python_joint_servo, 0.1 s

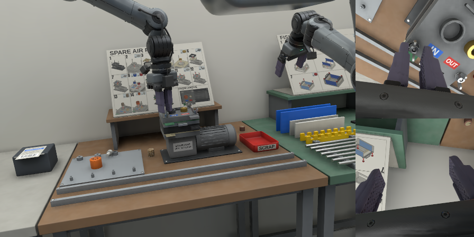R joints -19 2 5 138 -3 -82 -15, 416 -288 1135, 60 -8 -79, -17 96 -23, 94. L joints 92 48 -124 128 -63 -19 10, 320 228 1057, 1 0 -100, 42 -91 0, 19. Torso joints 640. Base. Camera -669 340 1268, 96 -15 -24, -17 -98 -9
right.servo_j([-0.326, 0.029, 0.089, 2.406, -0.053, -1.431, -0.254])
right.gripper.move(0.094)
left.servo_j([1.602, 0.832, -2.159, 2.231, -1.096, -0.330, 0.183])
left.gripper.move(0.019)
torso.move(0.640)
base.move(0.000, 0.000, 0.000)

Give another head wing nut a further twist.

right.servo_j([-0.326, 0.028, 0.089, 2.405, -0.053, -1.430, -0.255])
left.servo_j([1.603, 0.824, -2.181, 2.221, -1.071, -0.336, 0.018])
left.gripper.move(0.012)
